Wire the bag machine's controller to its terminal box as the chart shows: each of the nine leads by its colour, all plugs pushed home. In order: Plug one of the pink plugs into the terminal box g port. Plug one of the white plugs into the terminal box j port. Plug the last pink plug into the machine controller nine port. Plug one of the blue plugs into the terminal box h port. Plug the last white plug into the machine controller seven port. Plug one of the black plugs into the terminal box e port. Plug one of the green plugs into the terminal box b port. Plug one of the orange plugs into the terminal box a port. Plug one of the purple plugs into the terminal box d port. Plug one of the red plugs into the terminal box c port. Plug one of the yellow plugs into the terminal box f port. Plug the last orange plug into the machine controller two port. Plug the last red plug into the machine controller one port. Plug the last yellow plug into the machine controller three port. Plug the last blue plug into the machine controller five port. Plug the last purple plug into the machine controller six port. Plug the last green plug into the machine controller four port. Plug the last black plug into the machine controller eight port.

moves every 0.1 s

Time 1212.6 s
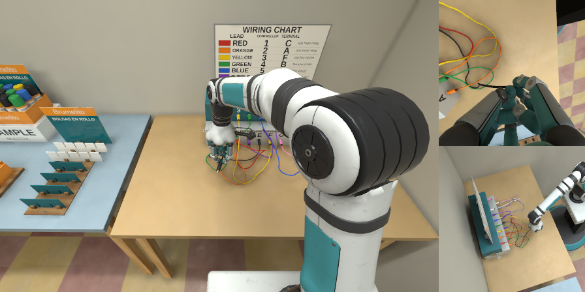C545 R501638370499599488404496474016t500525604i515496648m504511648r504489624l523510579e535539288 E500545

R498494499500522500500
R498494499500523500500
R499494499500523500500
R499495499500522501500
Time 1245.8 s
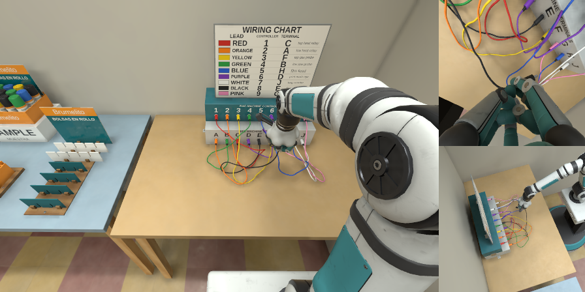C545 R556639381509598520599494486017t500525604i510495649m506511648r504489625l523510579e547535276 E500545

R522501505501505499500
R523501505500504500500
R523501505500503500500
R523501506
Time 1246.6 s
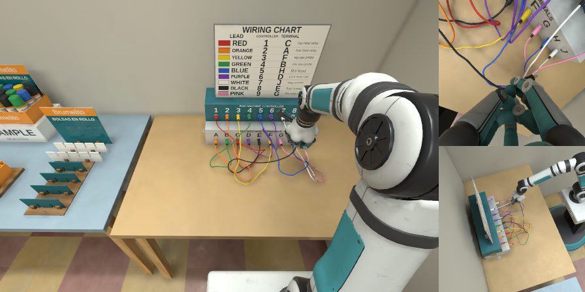C545 R574641387511598519597493478017t500525605i510495649m506511648r504489625l524510579e550537284 E500545

R503499500501501500500
hold
R500499499
hold
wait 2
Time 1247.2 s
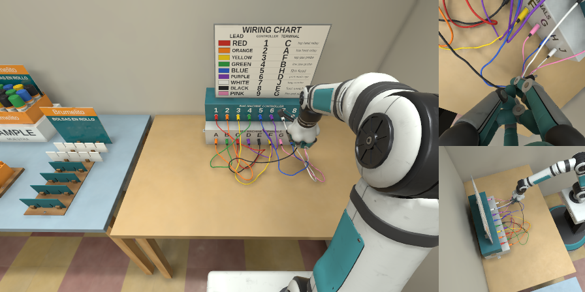C545 R575641387511597520597494478017t500525604i510495649m506511648r504489625l523510579e551537284 E500545

R504499504500497500500
R507500510500494500500
R508501513500493500500
R508500514500492499500
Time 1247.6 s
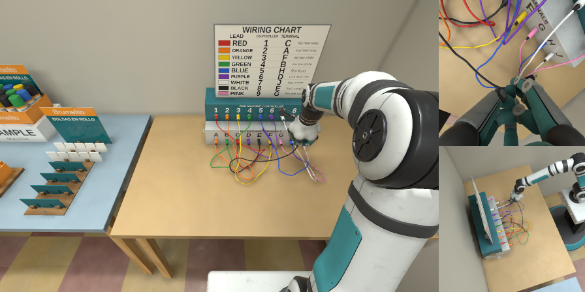C545 R577641391510597520599494485017t500524606i510495649m506511648r505489625l524509579e552538287 E500545

R508500514501492499500
R509500514501493500500
R509500514501493500500
R508500514501492500500
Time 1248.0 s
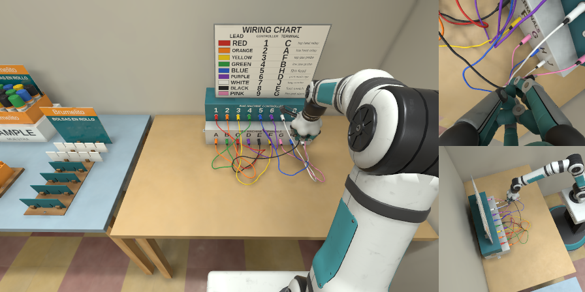C545 R581641398508597522600493496017t500525605i510495649m506511648r504489625l524510579e554541293 E500545

R508501513501492500500
R508500514501492500500
R508500515500493500500
R507501515500493500500
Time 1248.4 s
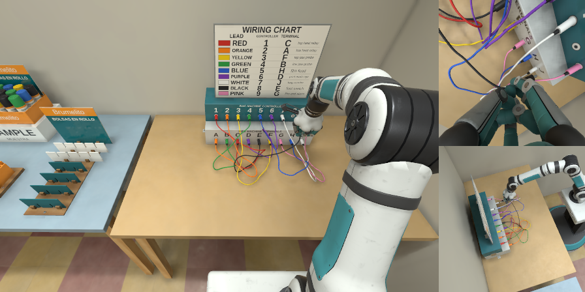C545 R584642405505597523599493508017t500525604i510495649m506511648r504489625l523510579e556544299 E500545

R506502515501493500500
R505501516501494500500
R505501517501494500500
R504502517501494499500
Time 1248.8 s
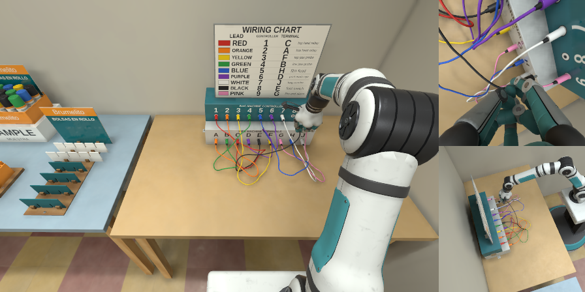C545 R586643412502597524598493518017t500525605i510495649m506511648r505489625l524510579e559548305 E500545

R503503517501495499500
R502503518502496500500
R501503519502496500500
R501502518501496500500
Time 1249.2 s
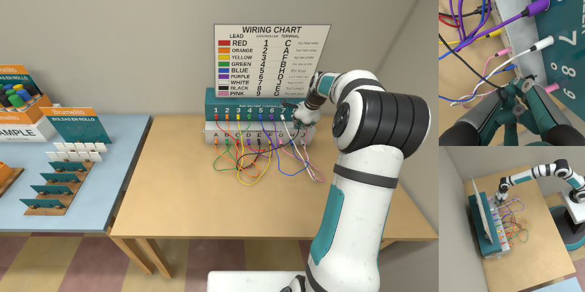C545 R587645421501597526597492524017t500525604i510495649m506511648r504489625l523510579e560552311 E500545

R501502516
R501501514
R501500508
hold
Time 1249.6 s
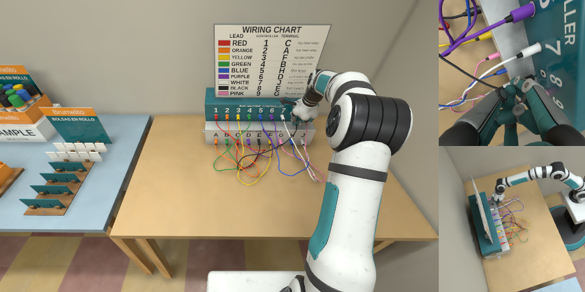C545 R587646427501597526596492526017t500525606i510495649m506511648r505489625l524509579e561557316 E500545

hold
hold
R500499499
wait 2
R500498503501500500500
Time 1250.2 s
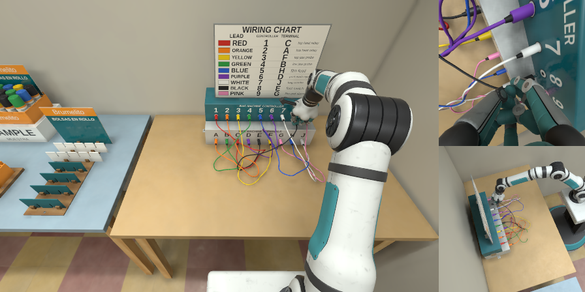C545 R587646427501596526596492526017t500525605i510495649m506511648r505489625l524509579e561557316 E500545

R499498506503501500500
R499498504
hold
hold
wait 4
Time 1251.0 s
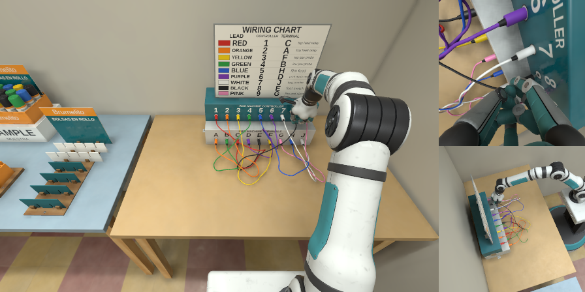C545 R587645429501596529596491525017t500525606i510495649m506511648r505489625l524509579e561557316 E500545

R501499501
R501499502
R501500502
R500500502
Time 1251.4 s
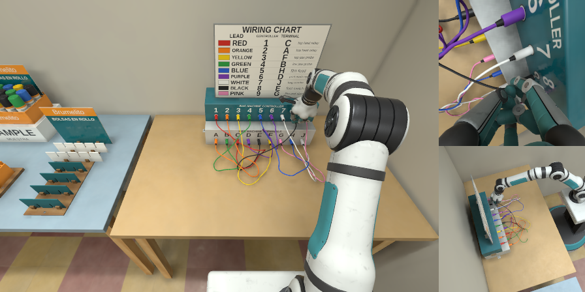C545 R587645430501596529596491525017t500525604i510495648m506511648r504489625l523510579e561558317 E500545

hold
hold
hold
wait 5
R501499502
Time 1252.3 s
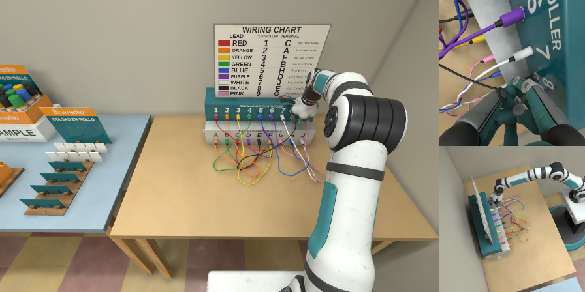C545 R587645430501596528596491525016t500525605i509495648m505511648r505489625l524510579e561558317 E500545

hold
R501499502
hold
R500499501t500503494i504503500m504499499
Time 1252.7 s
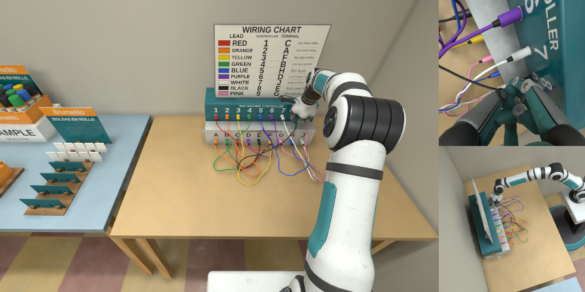C545 R587645431501596528596491525016t500525604i507494647m504510647r504489625l523510579e561559318 E500545

Rt500503494i508504501m508499500
Ri509507501m512499500
Rt500503494i510508500
Rt500503495m512498501
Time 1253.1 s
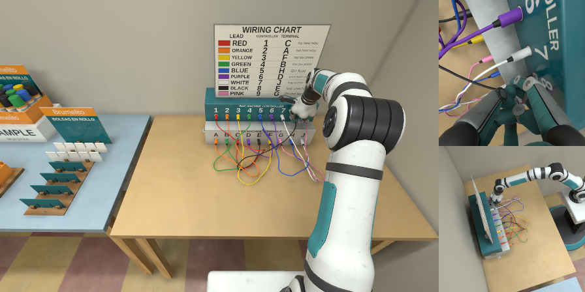C545 R587645431501596528596492525017t500524605i511495647m507512646r505489625l524509579e561559318 E500545

Rt500504495i506509500m511497502
hold
hold
R500499502
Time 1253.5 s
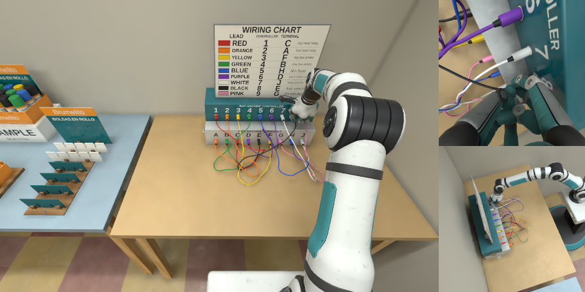C545 R587646431501596528596492525018t500525605i512495646m508512646r504489625l523510579e561559318 E500545

R500499503
R500500503
R500500504
hold
